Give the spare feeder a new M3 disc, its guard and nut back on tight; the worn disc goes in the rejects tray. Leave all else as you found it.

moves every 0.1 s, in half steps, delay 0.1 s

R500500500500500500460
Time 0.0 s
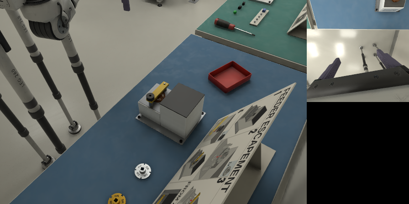C549 R479599453501600500459501409110e437584521

R501504490500500500460e498488496
R502510473499502502460e495468491
R505518450500510503500e497444482
R509526427500520500460e519446471
R512534411500530500460e550466461
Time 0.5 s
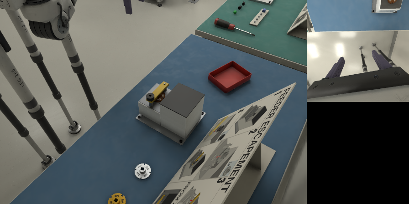C549 R480602446500600501455500411076e437578519

R514536402497536500469e575488453
R514536399497538500500e596512447
R512536398498538499500e600518440
R512538398500540500500e593514432
R514538399500540500500e581506427
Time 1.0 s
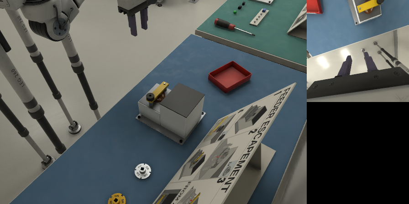C549 R483611421500600500429500429038e456576506

R514538399498540499500
R514538399498538499500
R514538399498538499500
R514536399498540499500
R513536404498536499500
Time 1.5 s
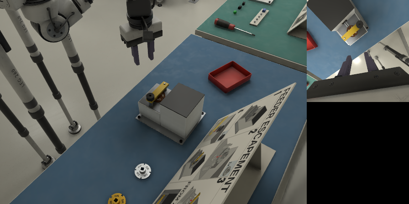C549 R487622393500600501408500461038e479579481

R512534411498530499500e541510417
R510528428500520500500
R509518448
R506510471498502499500
R502504488
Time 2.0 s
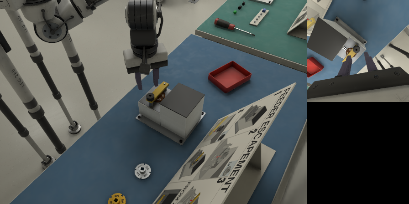C549 R489628376500600501403500476038e486581465

hold
hold
hold
R503512500499504502500
R506526499499508502500
R506540499500510500500
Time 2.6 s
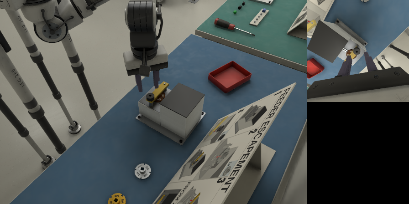C549 R490630376500600500403500478038e487583465

R503546500
R498540499500504500500
R500530500
hold
R500504500
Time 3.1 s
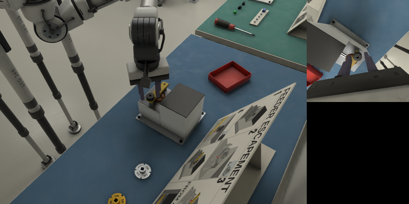C549 R490639376500600500402500482038e488587465

R500500500
hold
hold
R500500500500500500475
hold
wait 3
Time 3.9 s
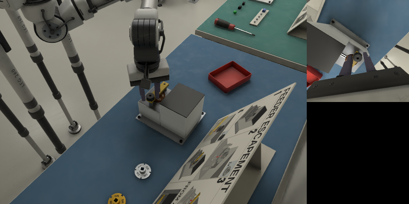C549 R490639376500600500402500482024e488587465

hold
R500500500500474500500
R500500500500426500500
R500500500501388498500
R500500500503374500500e487456500
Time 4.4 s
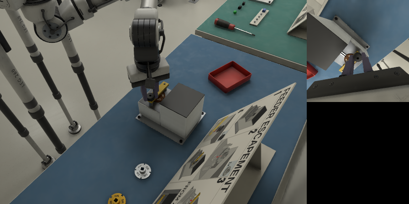C549 R490639376500600500413500451023e487584466

R500500500503374500500
R500500500503374500500e497488497
R500500500503374500500
R500500500503374500500e503506497
R500500500503372500500e500498497
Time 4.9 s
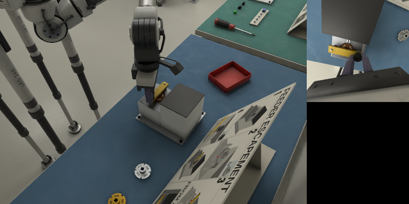C549 R490639375500600499495499400023e485579466

R500500500503372500500e503506497
R500500500503374500500e501498496
R500500500503374500500e500496497
R500500500502374501500e500498497
R500500500502374501500e501502498
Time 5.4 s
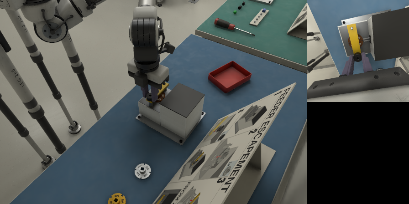C549 R490639375501600499588499452023e485579466

R500500500502374501500e504508498
R500500500502372501500e500496497
R500500500502372501500e503506497
R500500500502374501500
R500500500502374501500e503506497
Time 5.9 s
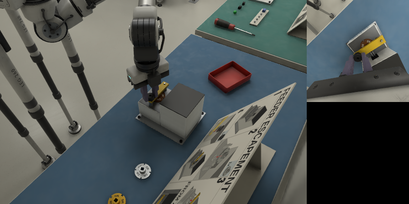C549 R490639375500600500574500567023e485579466

R500500500503372500500e501500498
R500500500503372500500e501502498
R500500500503374500500e501500496
R500500500503374500500e500496497
R500500500503374500500e503504497
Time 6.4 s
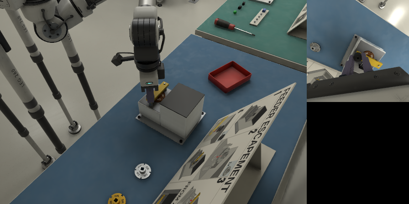C549 R490639376500600499472501596023e485580466

R500500500503374500500
R500500500502374501500
R500500500502400501500
R500500500502448501500
R500500500502484501500
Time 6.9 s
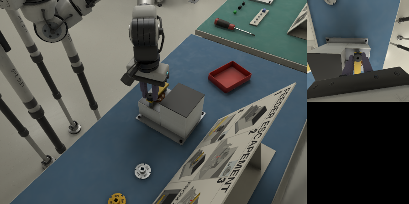C549 R490639375501600499406501533023e484575466

hold
hold
R500500500502502501515
R500500500502506501509
R500500500502516501500
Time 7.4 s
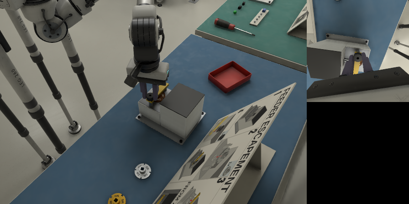C549 R490639375501600500404501527023e483574465

R500500500502530501500e507518501
R500500500500564503500
R500500500499600502500
R500500500499620502500
R500500500498624499500
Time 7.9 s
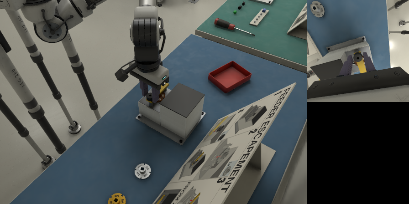C549 R490639375500600500432500573032e485580465

R500500500498624499500
R500500500500624500500e513540497
R500500500499624502500
R500502500499624502500
R500500500498624499500
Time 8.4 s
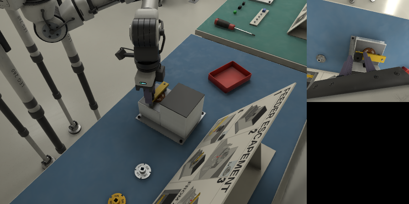C549 R491639376500600500535500594032e488589465

R500500500498624499500
R500500500500624500500
R500500500499624502500e501504496
R500500500499624502500
R500500500500622500500
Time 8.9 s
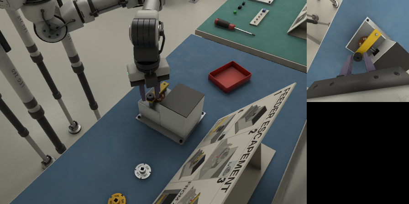C549 R491639376500600500600500501032e489595465

R500500500500624500500e501502498
R500500500499624502500e497488503
R500500500499624502500
R500500500499624502500
R501500498499624502500e499492502
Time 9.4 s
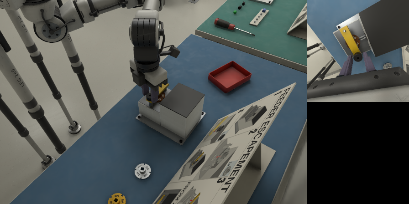C549 R490639376500600500546500411032e490596464

R500500500498622499500
R500500500498622499500
R500502500499624502500e500500500
R500502500499624502500e497486500
R500498500500624500500
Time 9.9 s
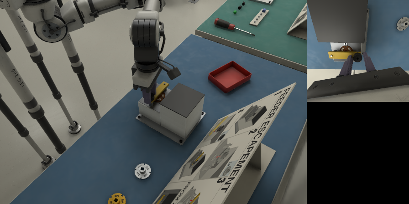C549 R491639376500600500443500418032e489595465

R500498500500624500500
R500500500499616502500
R500502500499576502500
hold
R500500500
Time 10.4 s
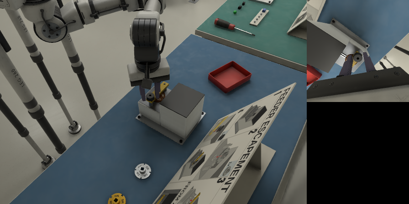C549 R491639375499600500402499482032e490599464

hold
R500500500500500500481
hold
R500500500
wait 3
R500500500500492500500
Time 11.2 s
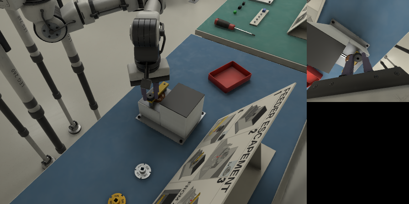C549 R491639376499600500402499482023e490599464

R500500500501450498500
R500500500501404498500
R500500500501380498500
R500500500501374498500
R500500500503374500500
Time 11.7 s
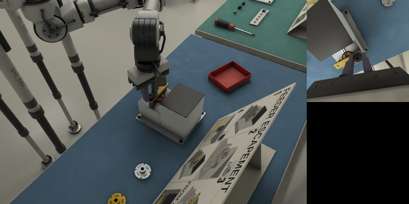C549 R491639376500600499434499425023e489594465

R500500500503374500500
R500500500503374500500
R500500500503374500500
R500500500503374500500
R500500500503374500500
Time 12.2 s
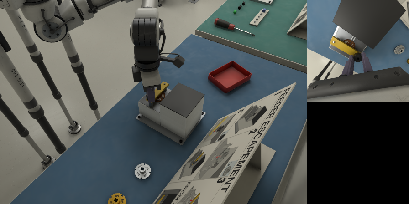C549 R491639376500600499528499404023e488587466

R500500500504374501500
R500500500504372501500
R500498500503372500500e495486496
R500498500503374500500e500498497
R500498500502374501500e504510498
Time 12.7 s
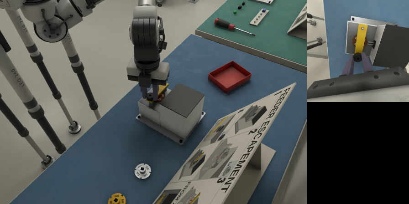C549 R490639376500600500599500484023e485579466

R501498498502374501500
R501498498502374501500e503506497
R501498498503374500500e500500500
R501498498501374498500e503506500
R503498500501372498500e500498500
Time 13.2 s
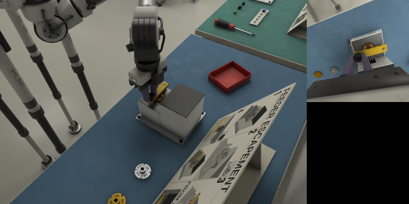C549 R490639376500600500558500581023e485580466

R503498500501372498500e500498500
R503498500503374500500e500498497
R502498501503374500500e497490497
R502498501503374500500e501500496
R502498501503374500500
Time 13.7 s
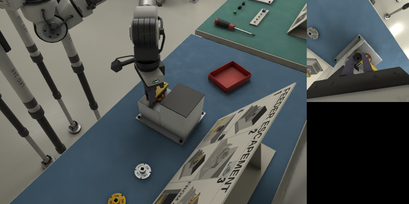C549 R490639375500600499443501582023e485580466

R502498501504382501500e492476494
R502498501504422501500
R502498501503468500500
hold
hold
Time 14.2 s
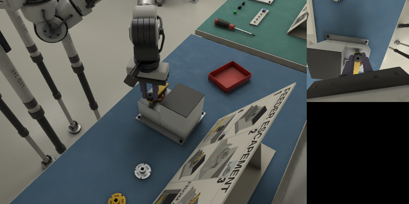C549 R490639375500600499404501528023e484576466

R502498501502502501515
R502498501502506501509
R502498501502516501500
R499500502500530500500
R500502500500566500500
